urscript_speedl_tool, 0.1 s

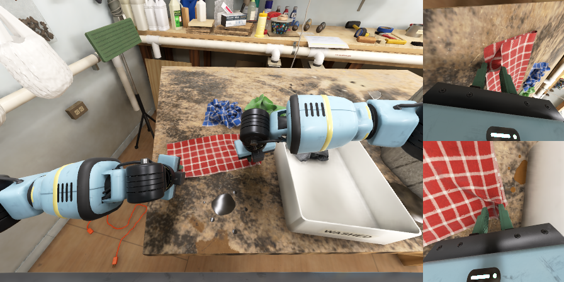R 152 455 345, 23 93 28, 96 -26 11, 23. L -109 457 281, 11 80 59, 13 -60 79, 29. Base. Head 0 47. Camera 482, 0 73 68, 100 0 0

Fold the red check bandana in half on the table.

speedl(in_tool([-0.001, 0.007, -0.008, -0.04, 0.00, -0.01]), a=5) # right
rq_move(140) # right
speedl(in_tool([-0.001, 0.001, -0.018, 0.00, 0.00, 0.00]), a=5) # left
rq_move(172) # left
set_base([0.000, 0.000, 0.00])
set_head([0.00, 0.00])
